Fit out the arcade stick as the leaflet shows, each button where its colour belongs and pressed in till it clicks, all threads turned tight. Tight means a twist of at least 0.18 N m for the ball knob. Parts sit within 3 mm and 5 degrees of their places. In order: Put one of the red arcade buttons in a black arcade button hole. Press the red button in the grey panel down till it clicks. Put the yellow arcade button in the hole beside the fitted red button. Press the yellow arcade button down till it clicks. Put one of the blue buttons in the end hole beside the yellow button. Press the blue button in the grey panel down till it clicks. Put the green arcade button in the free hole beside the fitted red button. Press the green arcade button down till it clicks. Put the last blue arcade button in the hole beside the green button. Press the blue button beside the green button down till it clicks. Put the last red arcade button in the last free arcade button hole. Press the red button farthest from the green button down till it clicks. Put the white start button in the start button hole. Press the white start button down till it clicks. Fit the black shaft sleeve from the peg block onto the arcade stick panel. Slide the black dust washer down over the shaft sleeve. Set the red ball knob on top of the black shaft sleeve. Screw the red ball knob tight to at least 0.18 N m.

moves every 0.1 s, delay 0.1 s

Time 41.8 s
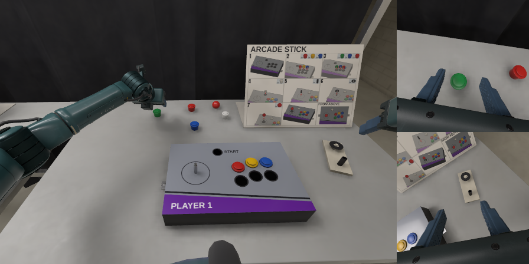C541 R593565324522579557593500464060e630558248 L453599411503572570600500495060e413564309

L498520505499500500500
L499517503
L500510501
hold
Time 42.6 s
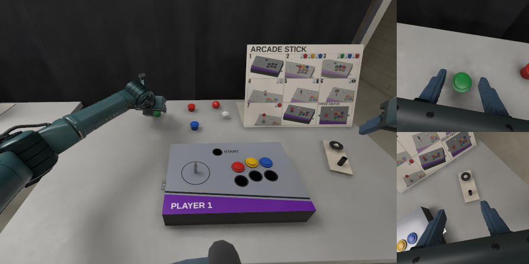C541 R593565324522579557593500464060e630558248 L452607413504572569600500495047e415567309

L500500500500500500460
L500500500500500500462
hold
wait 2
L500490499
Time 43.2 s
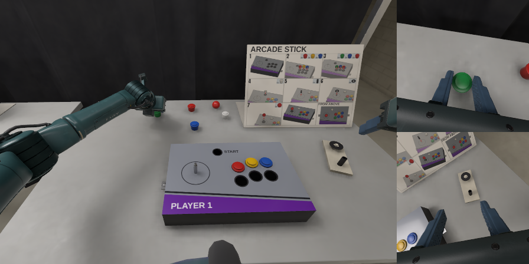C541 R593565324522579557593500464060e630558248 L452607413504572569600500495033e415567309

L503480495500501500500
L511476483500504500500
L520478471500506500500
L525481462500508500500
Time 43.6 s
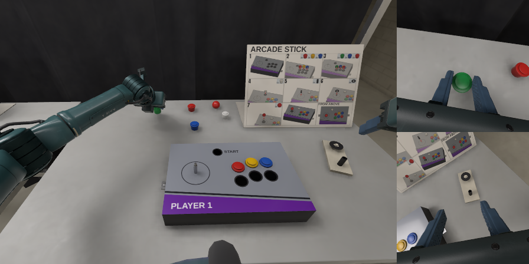C541 R593565324522579557593500464060e630558248 L457598405507572569599500490033e410565307

L527485459500509500500
L529487457500510500500
L529488457499510500500
L529487457499509500500e492496496
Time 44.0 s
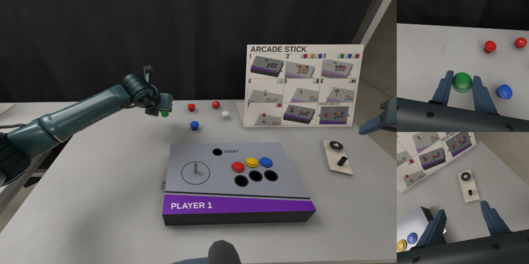C541 R593565324522579557593500464060e630558248 L468592390515572568597500478033e404565304

L529487457499509500500e495495498
L529487457500509499500e497497499
L529487456500509499500
R500500500 L529487457499510500500
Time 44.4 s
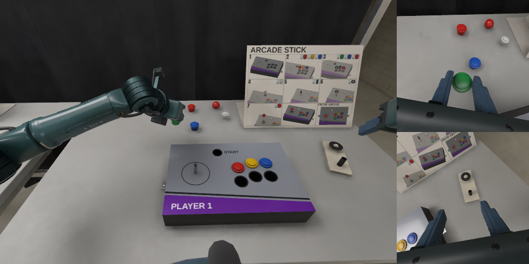C541 R593565324522579557593500464060e630558248 L483586368526571565593500463033e402564303

L529487457499510500500
L529487457500509500500
L529487457500509500500
L529486457500510500500
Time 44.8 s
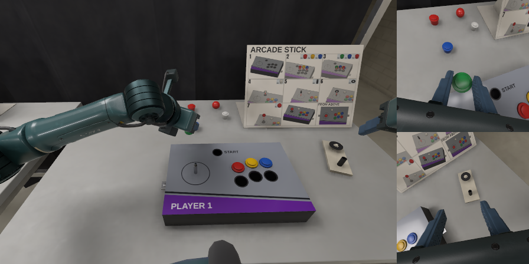C541 R593565324522579557593500464060e630558248 L494581352533572561588500452033e406563306

L528487457499510500500
L529487456499509500500
L529487457500509500500e526493513
L528492458500510500500
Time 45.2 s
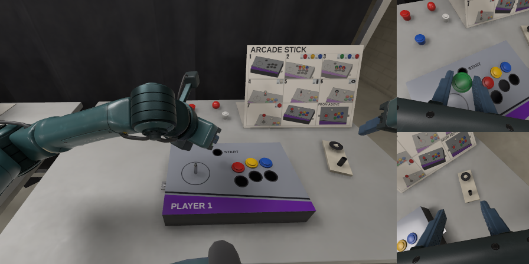C541 R593565324522579557593500464060e630558248 L507575333542572556580500440033e416561311

L525498462500510500500
L519508470500508500500
L513518480500505500500
L508525488500504499500
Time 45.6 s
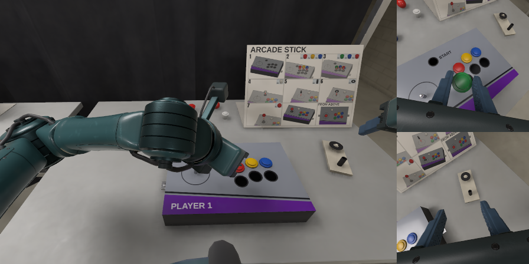C541 R593565324522579557593500464060e630558248 L518578317548572550571501430033e425563313

L504528494500503499500
L501526498500502500500
L500521499
L500512499499501500500
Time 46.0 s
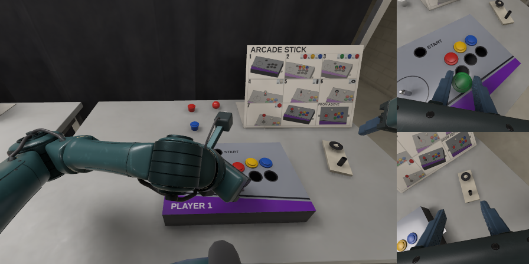C541 R593565324522579557593500464060e630558248 L519588316550572548569501427033e423570310

L500504500
hold
hold
L505500505
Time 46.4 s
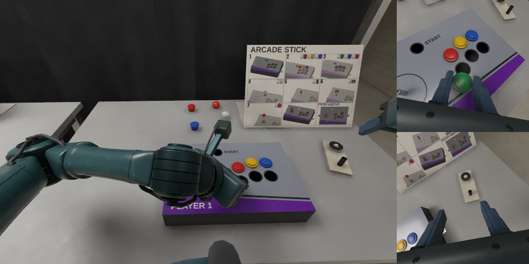C541 R593565324522579557593500464060e630558248 L519590316551572547568500427033e422571309

L511501509
L513502511
L513503510
L510504509501500500500
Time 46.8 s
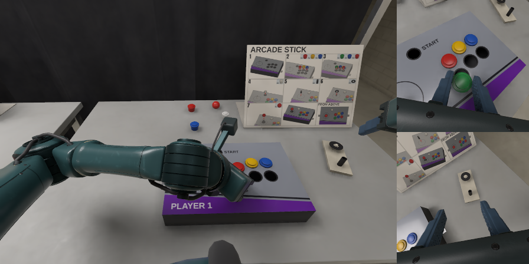C541 R593565324522579557593500464060e630558248 L524591320551572547568500427033e426571311

L507505506
L503506502
L500508500
L500511500
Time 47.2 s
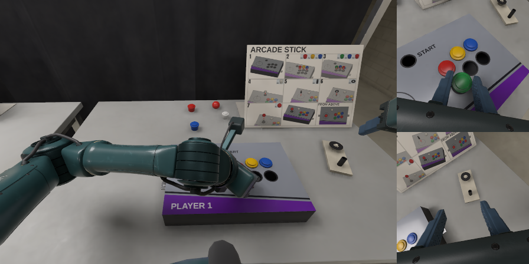C541 R593565324522579557593500464060e630558248 L525594322551572548568500427033e427572310

L500512500
L500508500
hold
hold
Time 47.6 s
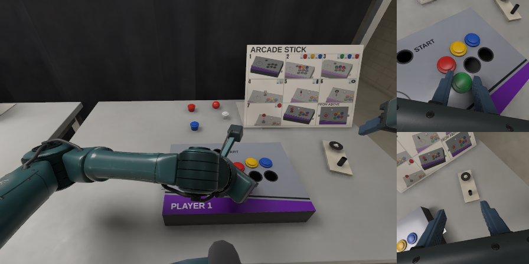C541 R593565324522579557593500464060e630558248 L526597322551572548568500427033e426574309

hold
L500500500500500500510
L500500500500500500507
hold
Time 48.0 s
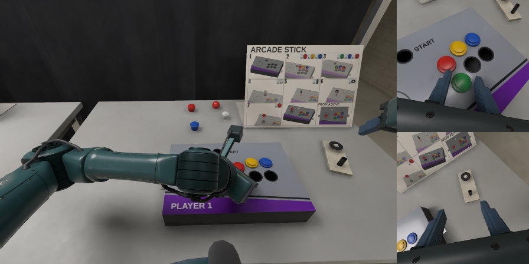C541 R593565324522579557593500464060e630558248 L526597322551572548568500427040e426574309

hold
L500496500
L500490500
L500489500500500500474e501491504
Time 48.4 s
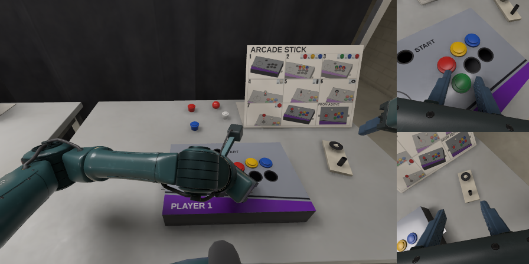C541 R593565324522579557593500464060e630558248 L525595322551572548568500427040e427573310

hold
hold
hold
hold
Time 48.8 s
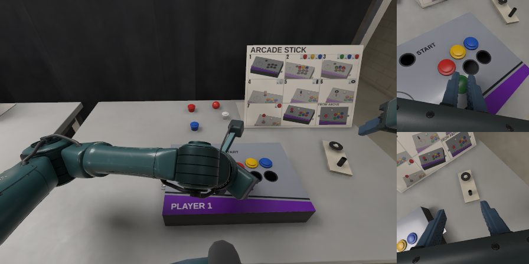C541 R593566324522579557593500464060e630558247 L526594322551572548568500427014e427572310

hold
L500502500
L500507500
L500511500
L500511501
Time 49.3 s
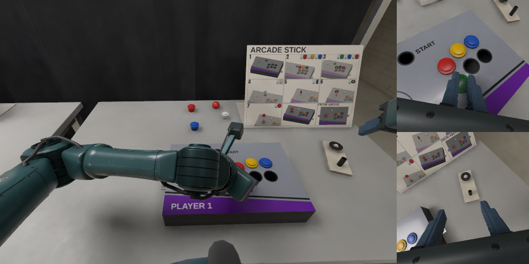C541 R593565324522579557593500464060e630558248 L526596322551571548568500427014e427573310

L500512500
hold
hold
L500501501
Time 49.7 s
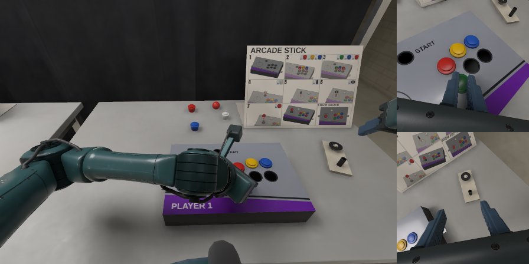C541 R593566324522579558593500464060e630558248 L526596322552570549568501427014e426574310

L499490503498500502540
L497474511499498501540
L494465520500496500540
L489478534500493500532
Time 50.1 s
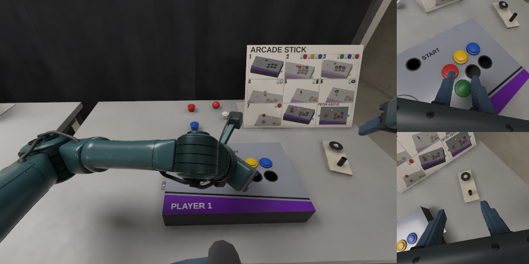C541 R593565324522579557593500464060e630558248 L524587326549572549570500429037e427568312

L485495545500490501500
L482504549500488500500
L480507549500488500500e489497498
L479508548500489500500e490495499
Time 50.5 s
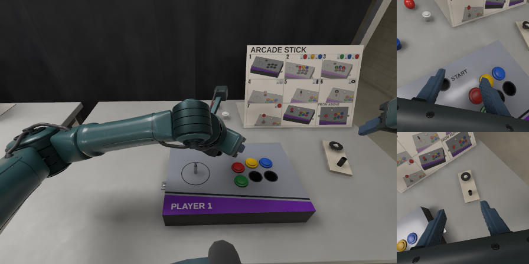C541 R593565324522579557593500464060e630558248 L516587347540572556581500442060e422566311

L478508548501490500500e492498498
L477509547501490500500
L476509546500489500500
L475508545500489500500
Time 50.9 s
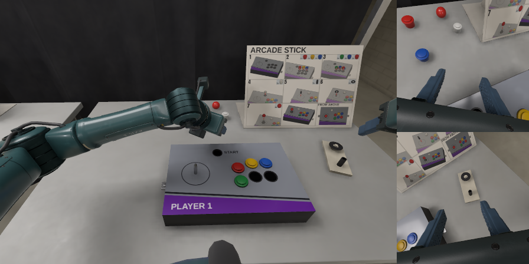C541 R593566324522579557593500464060e630558247 L506590368531572562590500455060e419566311

L475508544500490500500
L475509542501490500500
L477510537501491500500
L484514523500492500500
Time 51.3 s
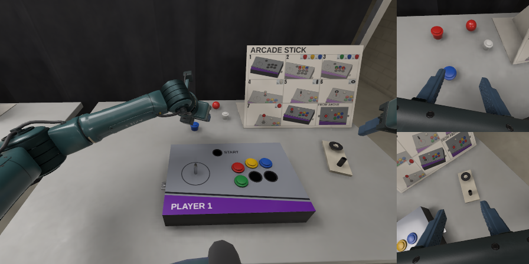C541 R593566324522579557593500464060e630558247 L493595387520572566596500471060e420566311

L492517510500494500500
L498512503
hold
hold
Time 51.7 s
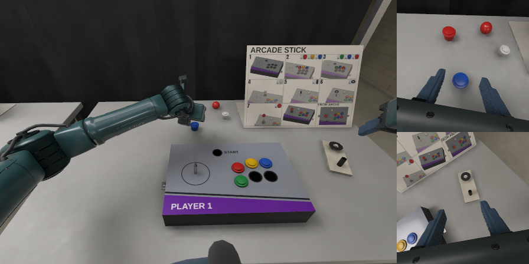C541 R593566324522579557593500464060e630558247 L492599389518572567597500474060e421568310

hold
hold
hold
L501500499
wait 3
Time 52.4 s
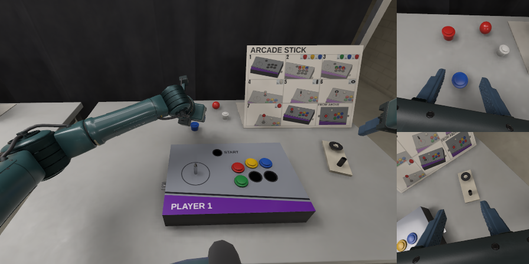C541 R593566324522579557593500464060e630558247 L492599389518572567597500474060e421568310

L501509505
L502518509
L502521507
L500519504
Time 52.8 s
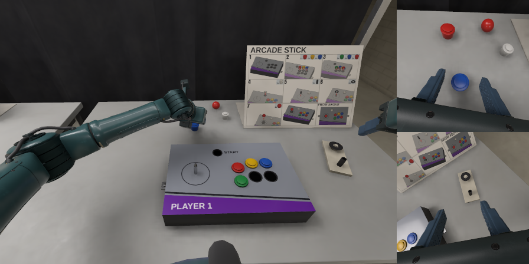C541 R593566324522579557593500464060e630558247 L493606391518572567597500474060e423570310

L500511501
hold
hold
L500500500500500500460
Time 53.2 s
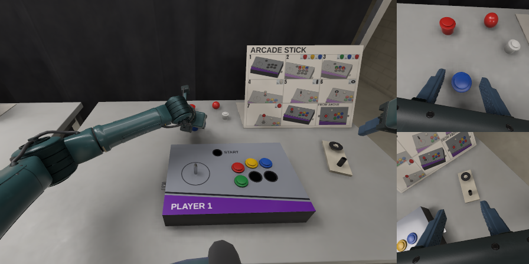C541 R593566324522579557593500464060e630558247 L493608392518572567597500474060e424571310

L500500500500500500460
L500500500500500500460
L500500500500500500460
L500500500500500500460
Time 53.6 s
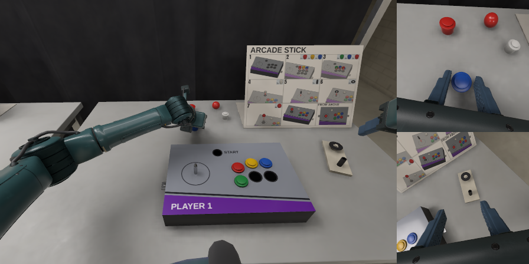C541 R593566324522579557593500464060e630558247 L493608392518572567597500474034e424571310

hold
hold
hold
L500489500
L500476499
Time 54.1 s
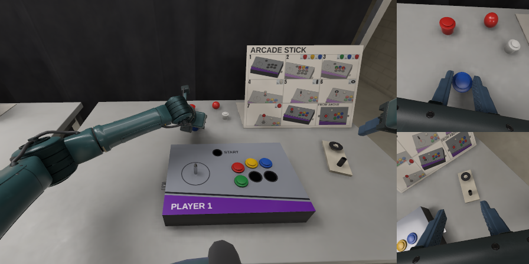C541 R593566324522579557593500464060e630558247 L493606391518572567597500474033e423570310

L503464494
L507458487e498480507
L513462474500505501500
L518473462500511501500
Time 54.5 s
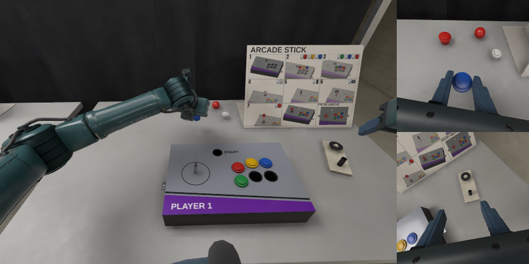C541 R593565324522579557593500464060e630558248 L496590385520572567596500471033e421563312

L522483455500513500500
L524490452499512500500
L524494451499512500500
L524495451499512500500
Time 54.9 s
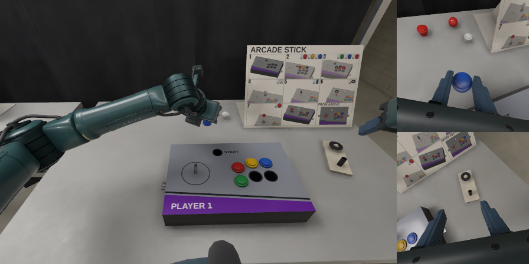C541 R593565324522579557593500464060e630558248 L507584364532572562589501454033e420563312

L525495450499512500500
L525494450500512500500
L524494450500512500500
L524494451499512499500
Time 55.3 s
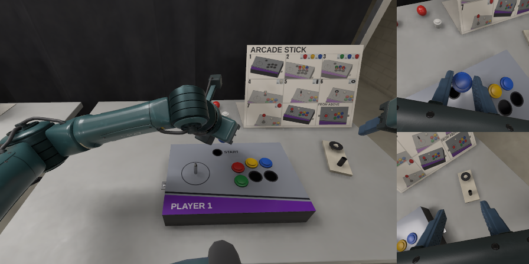C541 R593565324522579557593500464060e630558248 L518581343542572555579501439033e423564313

L524495451499512500500e517497505
L522498454500511500500
L516507465500509500500
L511518476499508500500
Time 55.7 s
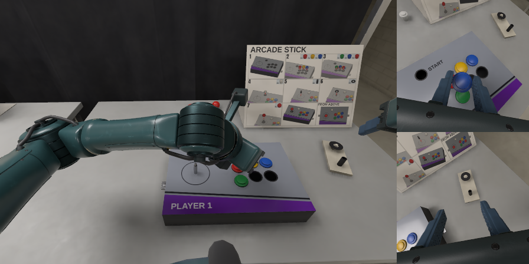C541 R593565324522579557593500464060e630558248 L528583322551572547567501426033e430564314

L506522488499505500500
L503521495500503499500
L501513499
L499505500500501500500
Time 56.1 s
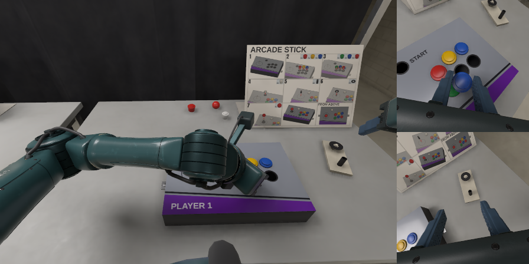C541 R593565324522579557593500464060e630558248 L529590320553572544564500423033e430569312

hold
hold
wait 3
L500499501
hold
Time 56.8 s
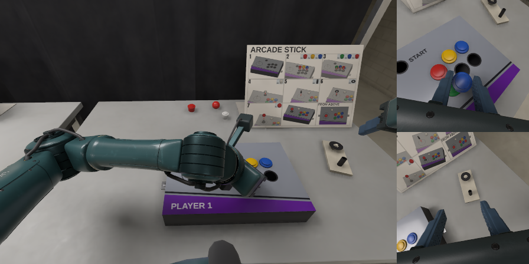C541 R593565324522579557593500464060e630558248 L529590320553572544563500423033e429569312

hold
hold
L505501504
L510502508
L512503509
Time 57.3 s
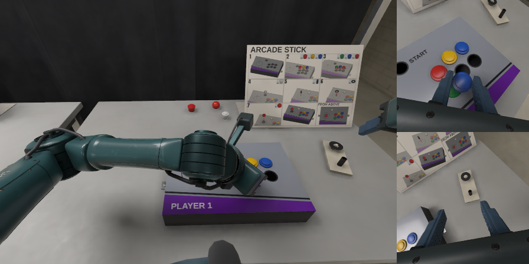C541 R593565324522579557593500464060e630558248 L530590322553572544564500423033e431569312

L512504509
L510505507
L507505504
L503506502
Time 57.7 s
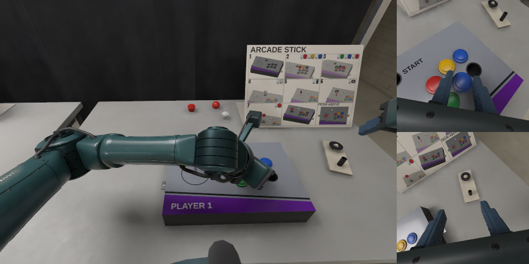C541 R593565324522579557593500464060e630558248 L535592325553572544563500423033e434570312

L501508501
L500511500
L499512500
L499508500
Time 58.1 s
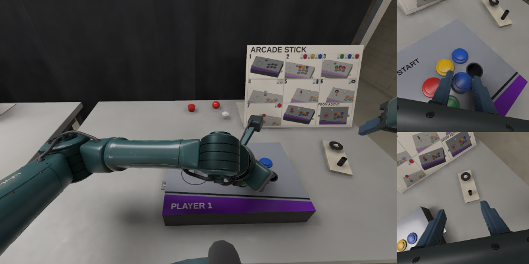C541 R593565324522579557593500464060e630558248 L536596326553572544563500423033e434572311

L500502500
hold
hold
L500500500500500500510
L500500500500500500507
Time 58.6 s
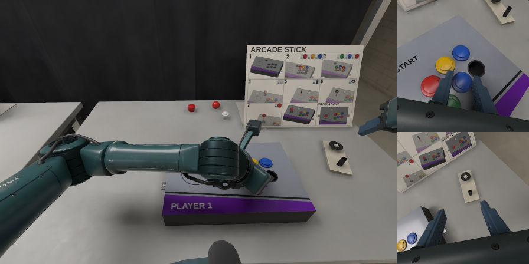C541 R593565324522579557593500464060e630558248 L535597326553572544563500423033e434572311

hold
hold
L500496500
L500490500
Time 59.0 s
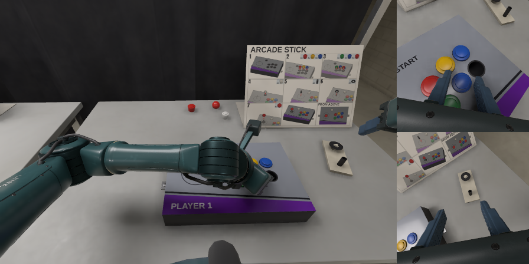C541 R593565324522579557593500464060e630558248 L535597326553572544564500423040e434572311

L500489500500500500474
L500494500
hold
hold
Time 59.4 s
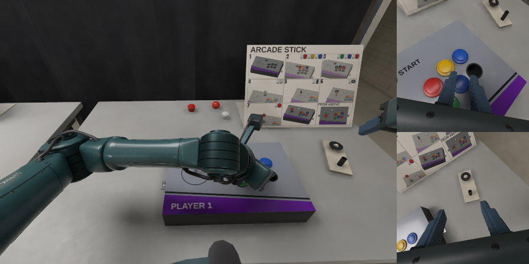C541 R593565324522579557593500464060e630558248 L535594326553572544564500423014e434571312

hold
hold
L500503500
L500508500
L500511500
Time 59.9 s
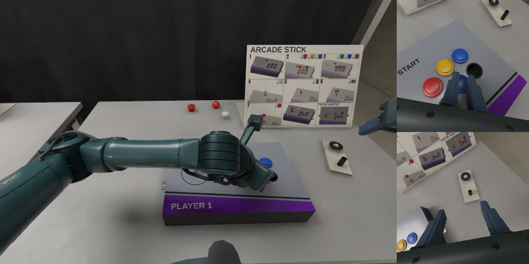C541 R593565324522579557593500464060e630558248 L535595326553572544564500423014e434572312

L500511500
L500512500
hold
hold
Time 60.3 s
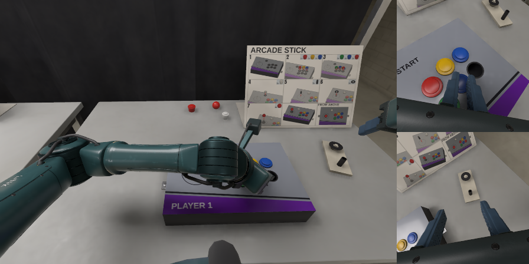C541 R593565324522579558593500464060e630558248 L536596326555571545563500423014e434573312

L500500501
L499488503498499502540
L495472513500498501540e499479508
L489465524501497500540e492475508
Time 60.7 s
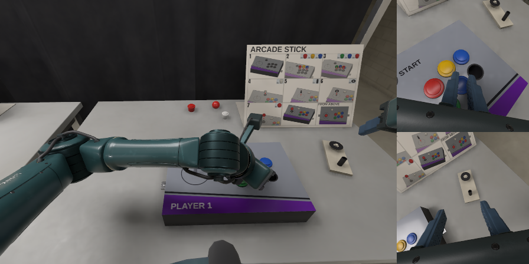C541 R593565324522579557593500464060e630558248 L534590328553572545565500424025e434568313

L483479537500494500535
L479495546500491500500
L476503550501491499500
L476505550501491499500
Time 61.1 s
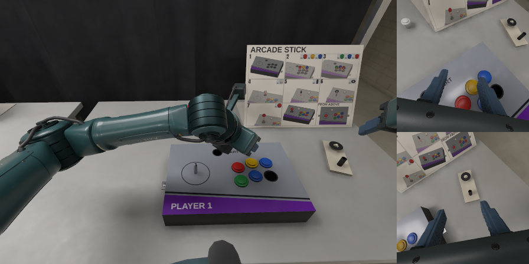C541 R593565324522579557593500464060e630558248 L525585347548571551573500431060e427564313

L476507551501491500500
L477507550502491500500
L476507550502491499500
L476507550501491499500
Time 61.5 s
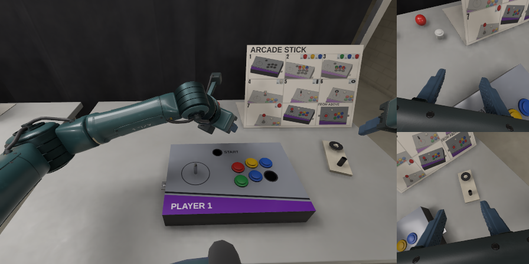C541 R593565324522579557593500464060e630558248 L514588369541570559582501442060e423564312

L476507550501491499500
L477506550501491500500
L477506550501491500500
L477506549502491499500
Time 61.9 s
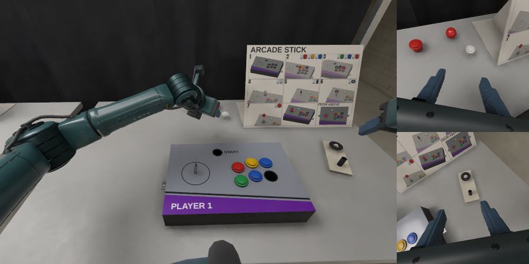C541 R593565324522579557593500464060e630558248 L503591391533569564589501454060e425564313

L476506549502491499500
L477505549501491500500
L478506549501491500500
L481508544502492499500
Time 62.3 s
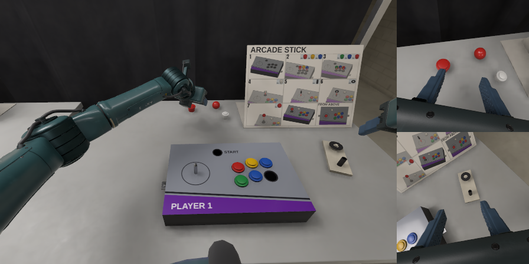C541 R593565324522579557593500464060e630558248 L491594415523568569595500468060e434561315

L487513529502493499500
L493516514501494500500
L498511504
L501504501501499500500
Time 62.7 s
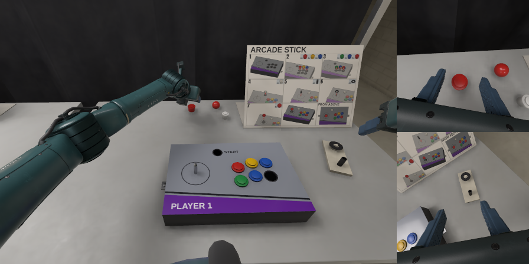C541 R593565324522579557593500464060e630558248 L488599421519567571597500474060e442561316

hold
hold
L501508504
L502516507
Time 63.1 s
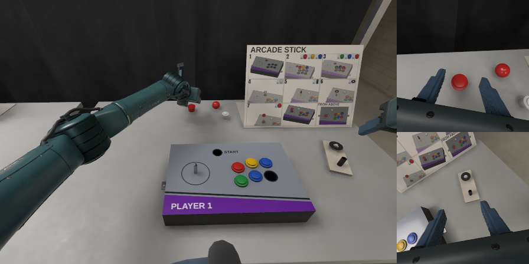C541 R593565324522579557593500464060e630558248 L488601422519567572597500474060e443561316

L502519506
L501516503
L500510501
hold
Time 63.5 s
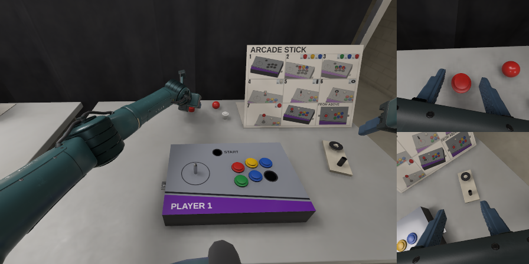C541 R593565324522579557593500464060e630558248 L488607423519567572597500474060e449562315

hold
L500500500500500500460
L499500500500500500460
L500500500500500500460
